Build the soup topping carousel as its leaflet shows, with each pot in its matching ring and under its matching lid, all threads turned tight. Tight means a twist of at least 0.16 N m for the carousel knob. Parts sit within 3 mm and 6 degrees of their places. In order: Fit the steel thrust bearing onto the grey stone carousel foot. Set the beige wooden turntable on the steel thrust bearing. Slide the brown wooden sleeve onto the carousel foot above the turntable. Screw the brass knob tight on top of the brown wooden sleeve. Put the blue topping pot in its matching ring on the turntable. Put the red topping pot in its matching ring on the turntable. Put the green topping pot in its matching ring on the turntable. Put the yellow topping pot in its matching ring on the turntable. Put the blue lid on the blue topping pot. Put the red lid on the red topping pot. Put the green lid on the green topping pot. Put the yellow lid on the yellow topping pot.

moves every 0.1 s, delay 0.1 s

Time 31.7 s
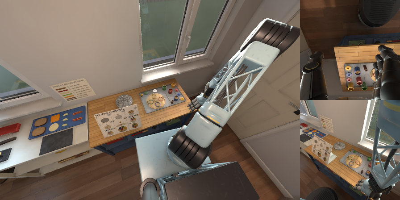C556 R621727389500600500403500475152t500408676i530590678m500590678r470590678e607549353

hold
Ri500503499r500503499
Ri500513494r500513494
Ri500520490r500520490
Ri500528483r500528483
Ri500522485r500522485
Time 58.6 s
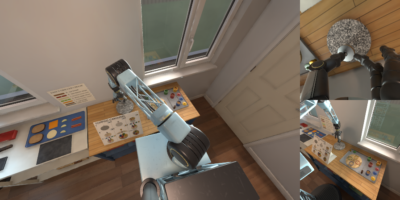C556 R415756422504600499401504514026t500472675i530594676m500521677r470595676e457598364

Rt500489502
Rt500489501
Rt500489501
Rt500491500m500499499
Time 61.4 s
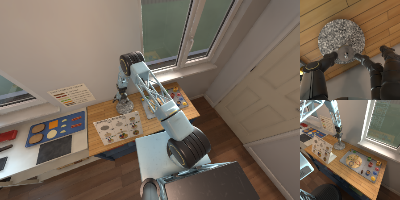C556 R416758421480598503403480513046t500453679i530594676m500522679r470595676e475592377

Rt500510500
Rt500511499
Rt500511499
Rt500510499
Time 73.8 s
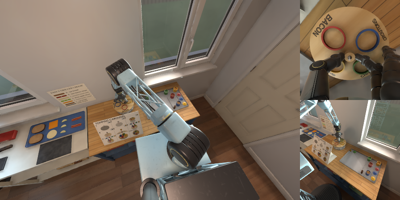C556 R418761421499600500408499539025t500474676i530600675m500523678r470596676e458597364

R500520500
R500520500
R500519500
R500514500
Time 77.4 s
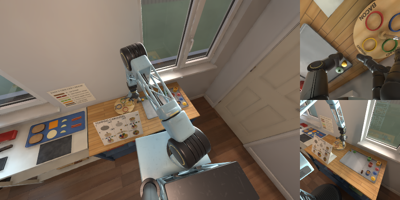C556 R458754420500600500409500542039t500468676i530624657m500530678r470621660e479580375

R556506498500501500500r500503497e533496516
R556506498499501500500e534498516
R556506498499502500500
R556506498r500503497
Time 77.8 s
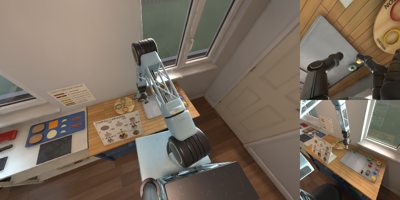C556 R483756420499600500410500544039t500468676i530625657m500530678r470622659e496578383

R556506498500502500500
R556506498
R556506498500502499500
R556506498
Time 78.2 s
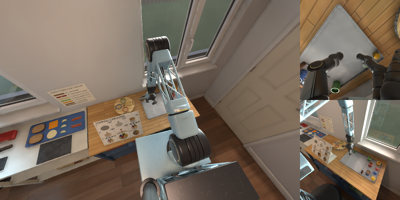C556 R506759419500600500411500546039t500468676i530625657m500530678r470622659e513578389

R555506498500502500500
R556506498500502500500
R556506499
R556506499500501500500
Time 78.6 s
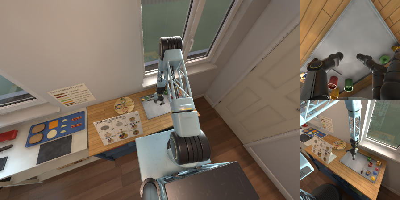C556 R528762419500600500412500548039t500468676i530625657m500530678r470622659e530579393

R555506498500502500500
R556506498
R556506498
R555506498500501499500
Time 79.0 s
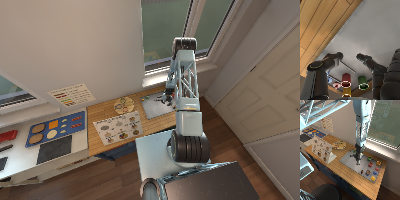C556 R548764419500600500413500549039t500468676i530625657m500530678r470622659e545581394

R553506498
R549505498500501500500
R540504498500501500500
R530503499
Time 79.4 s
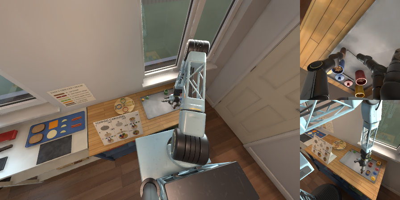C556 R569766418500600500413500550039t500468676i530625657m500530678r470622659e563583393

R515502500
hold
hold
R501506501t500501500m500499500r500502498
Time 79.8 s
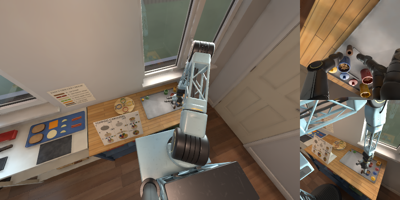C556 R574767418500600500414500550039t500468676i530625657m500530678r470622659e570585392

R502513502t500503499i500499500m500497499
R502520501t500501500i500500499m500499500
R501521501i500501499r500504496
R500518500
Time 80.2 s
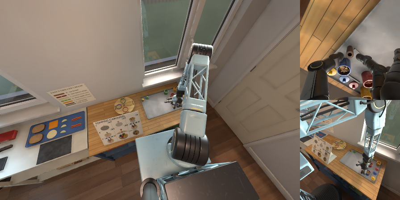C556 R575774419500600500414500550036t500469676i530624657m500529678r470621660e571591393

R500513499
R500506500r500503497
R500502500
hold
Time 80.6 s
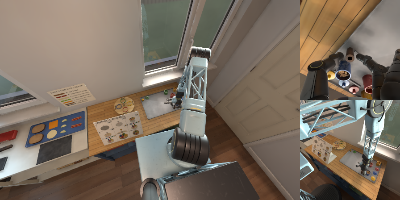C556 R575777418500600500414500551037t500469676i530625657m500529678r470621661e571594394

hold
Rt500504500m500497500
Rt500505500m500496500
Rt500505500
Rt500505500m500496500
Rt500505500m500496500
Rt500505500m500496500
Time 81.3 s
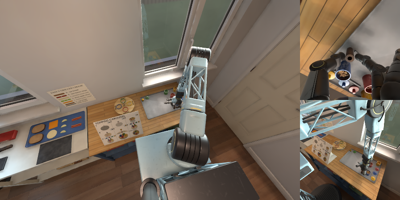C556 R575777418500600500414500551028t500474676i530625657m500525678r470621661e571594394

Rt500505500m500496500
Rt500501500m500500501
Rt500502499i500498501m500496499r500503497
Rt500505498i500494505m500491497r500500499
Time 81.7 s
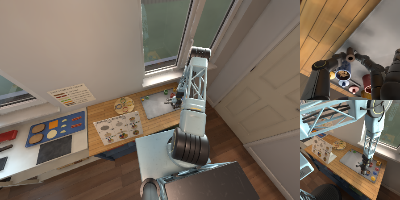C556 R575777418500600500414500551022t500478676i530625657m500523678r470621661e571594394

Rt500507497i500493506m500488495r500496503
Ri500492506m500489496r500494505
R499495500t500508497i500492506m500489496r500495504
R498488500i500492506r500496503
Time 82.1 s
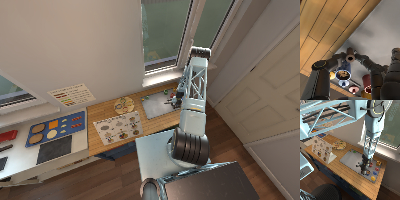C556 R575777418500600500414500551019t500478675i530618662m500521677r470614666e571594394

R489483500t500507498i500492505
R474484500i500492505r500497502
R458486501i500492505
R449489502i500492505
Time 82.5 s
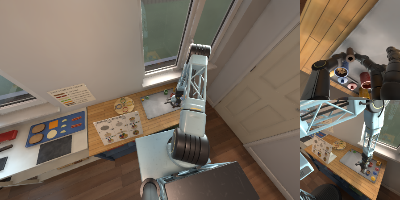C556 R568771419500600500414500551019t500479675i530607670m500521677r470609670e563588394

R445489502i500492504r500499501
R445489502i500493504
R445489502i500494503
R445489501
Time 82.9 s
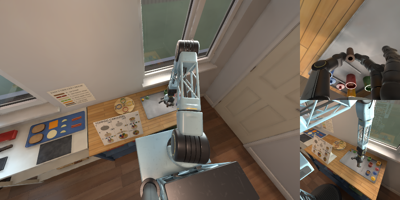C556 R546767419500600500414500551019t500479675i530598675m500521677r470607671e544583395

R445489501e449491495
R445490501e449491493
R445490502e452493492
R445489503500499500500
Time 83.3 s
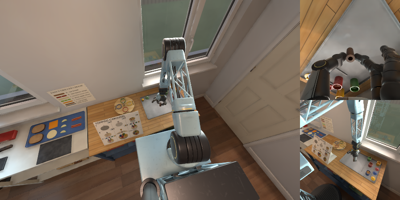C556 R527763419500600500414500551019t500479675i530595676m500521677r470606672e528580393

R445489502
R445489501
R445489501
R445489502
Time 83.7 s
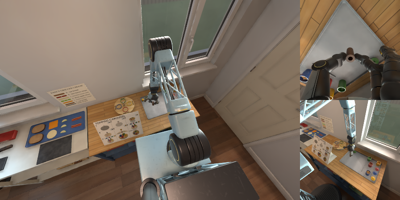C556 R505759420500600500413500550019t500479675i530595676m500521677r470606672e510578388

R445489502
R445490502
R445489502
R445489501
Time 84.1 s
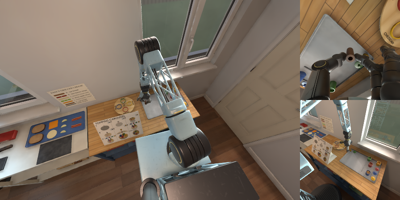C556 R480754420501600500413501550019t500479675i530595676m500521677r470606672e490576380

R445489501500499500500
R445489502
R445489502
R445489501
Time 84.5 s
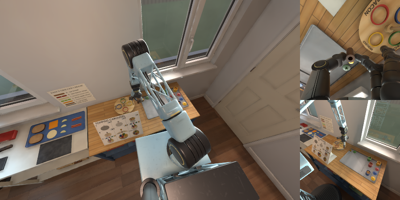C556 R460750420501600500413501549019t500479675i530595676m500521677r470606672e480576374

R445490501e469506480
R446490502e471507481
R447490502501499501500e474508482
R449490501
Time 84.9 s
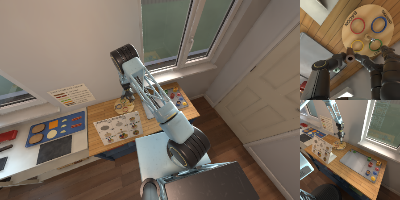C556 R438746421501600499413501549019t500479675i530595676m500521677r470606672e467579366

R456491501
R465492501
R478496501
R490498500
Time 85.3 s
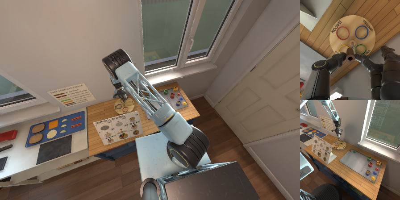C556 R419742421500600500413500549019t500479675i530595676m500521677r470606672e459583360

hold
hold
hold
R501504500500500501500
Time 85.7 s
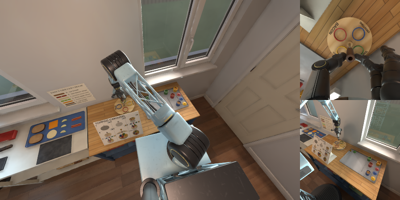C556 R417741421500600500413500549019t500479675i530595676m500521677r470606672e458583360

R502508500
R503510500501500501500
R501510500
R500510500
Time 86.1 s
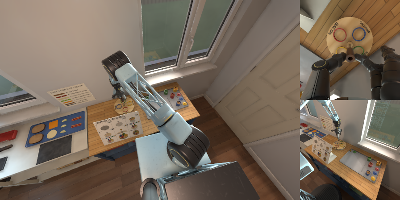C556 R418744421499600500413499549019t500479675i530595676m500521677r470606672e459584360

R500511500
R501511500
R501510500
hold
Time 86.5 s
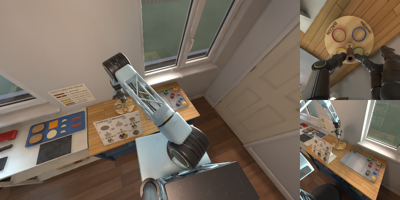C556 R418748421499600501413499549019t500479675i530595676m500521677r470606672e458587361

R500502500
hold
hold
hold
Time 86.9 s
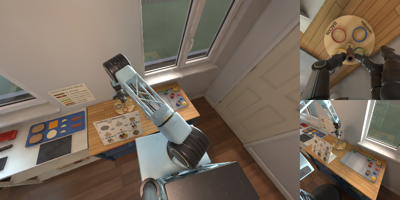C556 R418750421499600501413498549019t500479675i530595676m500521677r470606672e458589362

R500509500
R500519500
R500525500
R500523501
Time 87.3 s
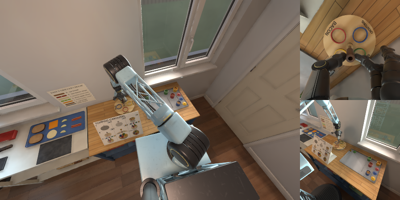C556 R418755421499600501413499549019t500479675i530595676m500521677r470606672e457594363

R500517500
R499511500
R499506500
R500504499
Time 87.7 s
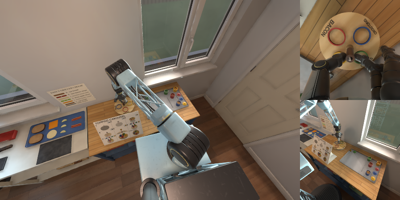C556 R418761421499600501413499549019t500478676i530595676m500521677r470606672e457598364

hold
hold
R499501500
hold
hold
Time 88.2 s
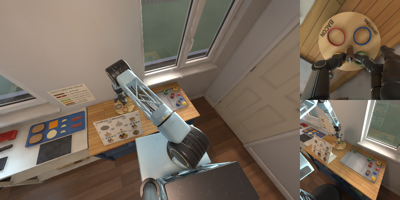C556 R418762421499600501413498549019t500478676i530595676m500521677r470606672e457599364

R500500500
hold
hold
hold
R500500500
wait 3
R500500500500499500500t500505498m500493498
R499501500500498500500t500502500m500498500r500501500
R499501500499500500500t500499500m500501500
R500499499
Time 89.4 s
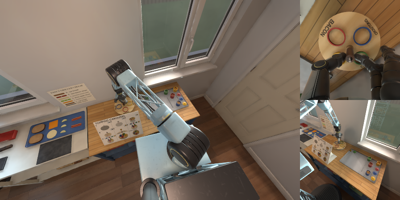C556 R418762421499600501412499548021t500477676i530595676m500521678r470606672e457599365

R500490500500502500500t500499500m500501500r500500501
R501479500500500500500m500501500r500498502
R503465501500496500500t500497500m500503500r500499501
R509461503500491500500t500491499i500511494m500507500r500508494
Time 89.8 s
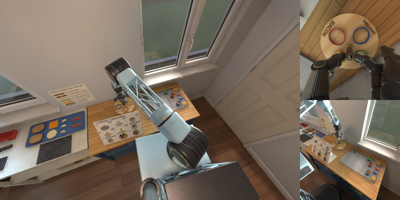C556 R418754421499600501412499547024t500476676i530595676m500523678r470604673e459592364

R520471509500481500500t500490499i500517491m500509500r500513491
R531488513499472499500t500492500i500523486r500509493
R535502515499467499500i500516489r500515489
R533507514499466499500i500510492
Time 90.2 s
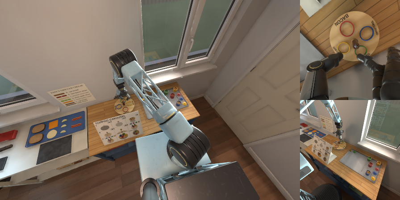C556 R426747425499600500402499520041t500467676i530615665m500531678r470613666e466585367

R530507513500466500500i500505496r500509492
R529507512500467500500i500505496r500505496
R528507512500467500500i500505496
R527508511500467499500i500503497
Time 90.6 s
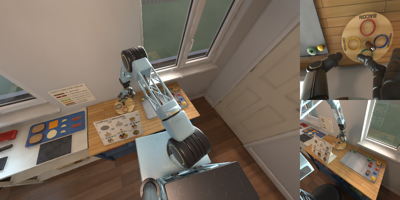C556 R438750430499600500404499473042t500466676i530622660m500532678r470624657e478585377

R527507511500466499500e526506516
R527507511500466499500i500502498e527505515
R527506511500467500500e529506516
R527507511500467500500e530507516
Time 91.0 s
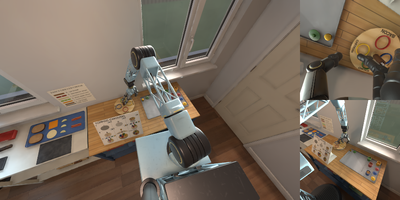C556 R449753435500600500428500431043t500466676i530624657m500532678r470625657e489587384

R528507512500467500500e531507515
R528507512500466500500e532509515
R529508512500466500500e532510514
R531509513500467500500
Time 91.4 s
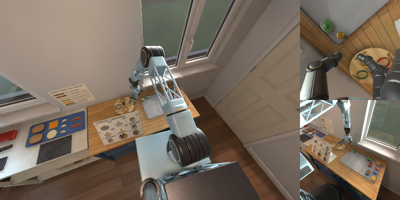C556 R460756440500600500468500405043t500466676i530625657m500532678r470625657e502590390

R531512513500467500500
R530516512500469500500
R520522507500478500500
R508522504500489500500
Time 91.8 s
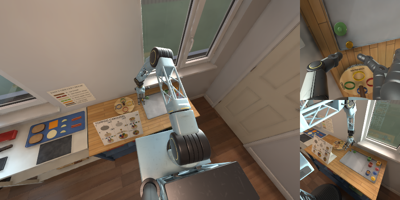C556 R473762445500600500515500401043t500466676i530625657m500532678r470625657e517598396

R500516500
R499506500
R500500500501500500500
hold
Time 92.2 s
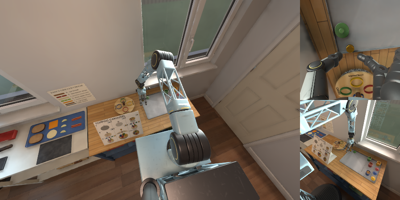C556 R473767445501600500518500402043t500466676i530625657m500532678r470625657e518602397

hold
R501510499
R502520498
R502528497499500501500
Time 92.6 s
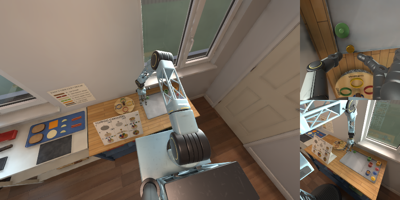C556 R473769445501600500518500402043t500466676i530625657m500532678r470625657e517602397

R501528499
R501525499
R500518500
R499510500501500500500
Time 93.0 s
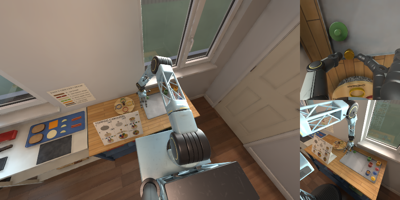C556 R474779444500600499518499402043t500466676i530625657m500532678r470625657e517612398

hold
hold
hold
hold
Rt500502500m500499501
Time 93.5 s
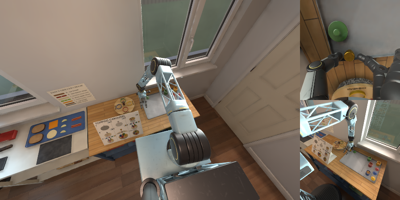C556 R473781445500600500518500402043t500466676i530625657m500532678r470625657e516614398

Rt500505500m500496501
Rt500505500m500496500
Rt500505500m500494500
Rt500505500m500494500
Rt500499500m500495500
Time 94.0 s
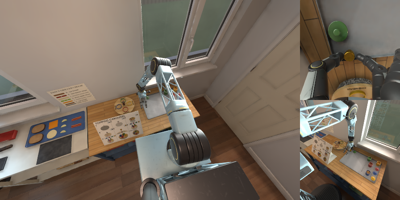C556 R473781445500600500518500402034t500470676i530625657m500528678r470625657e516614398

Rt500499500m500494500
Rt500503499m500496499
Rt500508498i500496504m500492497r500498502
Rt500512496i500493506m500488495r500493506
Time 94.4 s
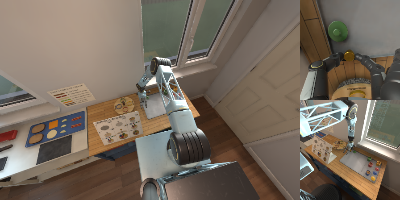C556 R474781444500600500518500402029t500471676i530625657m500523678r470625657e516614398

R500499500t500512497i500493506m500487495r500491508
R500492499i500492506m500486495r500491507
R498483499500499500500i500492506r500492506
R492473497500496500500i500492506r500493505
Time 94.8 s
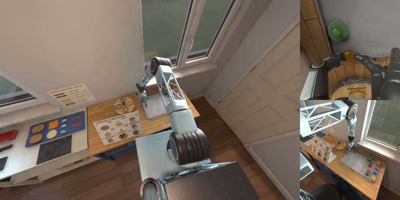C556 R474780444500600500518500402027t500473676i530617663m500523678r470616665e516613398

R485468493500493500500i500492505
R473466489500490500500i500492505
R464469485499489500500i500493504r500501499
R458472483499488500500i500492504
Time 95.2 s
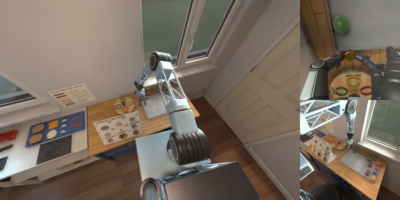C556 R466767441500600501529501404027t500473676i530606671m500523678r470606671e513601396

R457474483499487499500
R456474482500486500500i500494503
R457474482500485500500i500494503
R457475481500486500500
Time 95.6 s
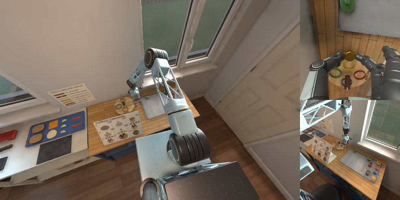C556 R451757435500600500544500410027t500473676i530599674m500523678r470603673e507596393

R457475482499486500500
R456475482499487500500
R457475483500487500500e478490489
R458479483500488500500
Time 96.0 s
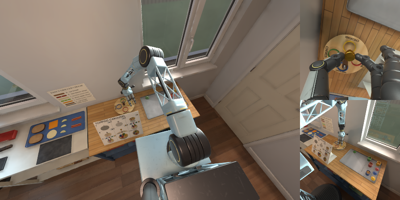C556 R433747427500600500561500420027t500473676i530595676m500523678r470603673e500591389

R462487484500490500500
R475502489500493500500
R487513494500495500500
R496513498
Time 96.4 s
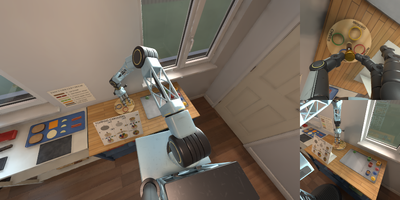C556 R418742421500600500571500430027t500473676i530595677m500523678r470603673e491590385

hold
hold
hold
hold
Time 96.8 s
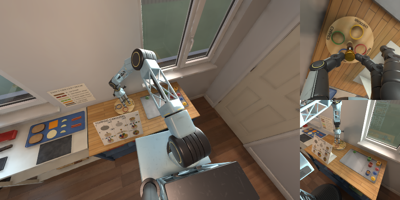C556 R417745421501600500573500432027t500473676i530595677m500523678r470603673e490593385

R501503500
R502505500
R501506500
R500505500
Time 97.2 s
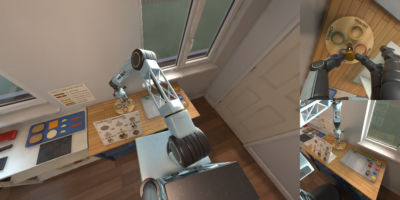C556 R418747420500600500573500431027t500473676i530595677m500523678r470603673e490593386

R500505500
R500505500
R500505500
R500505500
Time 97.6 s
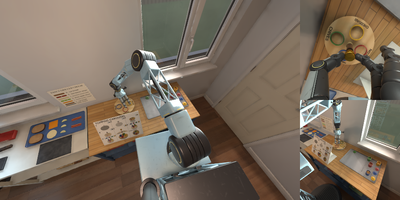C556 R418749421500600500573500431027t500473676i530595677m500523678r470603673e489595386

R501504500
hold
hold
R500500499500520500500
